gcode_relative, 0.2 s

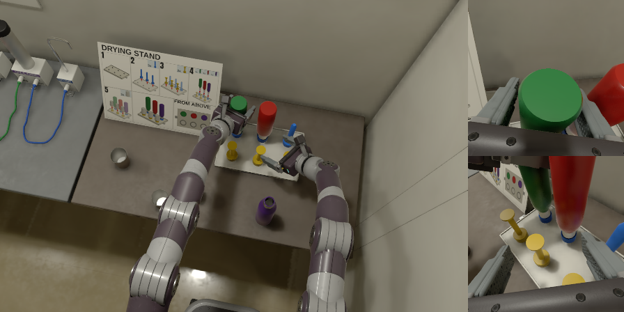R 692 -49 957, 47 67 -58, 82 -57 0, 94. L 805 89 999, 84 -26 -47, -31 -95 -1, 72. Base. Camera 154 9 2193, 37 5 -93, 19 -98 2

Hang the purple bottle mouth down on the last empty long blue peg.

T2 G91 G1 X-5.6 Y2.3 Z2.7
